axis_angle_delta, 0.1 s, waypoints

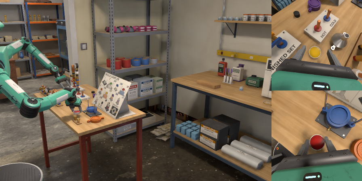R 592 -192 50, 26 42 -87, 85 -53 0, 55. L 596 388 74, 44 -46 -77, -72 -69 -1, 77. Base. Camera 331 -2049 788, 36 88 -30, 93 -38 0

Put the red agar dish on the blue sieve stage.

right position: 0.8 -0.3 2.8; rotation: 0.00 0.01 -1.00 5.5; gripper: 5.3
left position: 0.0 0.1 -0.1; rotation: -0.18 0.48 0.86 0.9
base: 0.0 0.0 0.0
